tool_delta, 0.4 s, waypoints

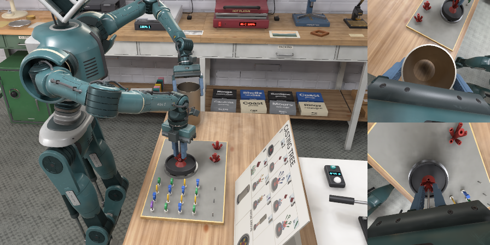R -32 785 1080, 1 100 1, 86 -1 -51, 21. L 4 718 1411, 7 83 -55, -99 -1 -14, 99. Base. Camera 866, -1 52 85, 100 2 0

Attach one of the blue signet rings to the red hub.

R493504478500501498500 L501500497500500500487 B500500500
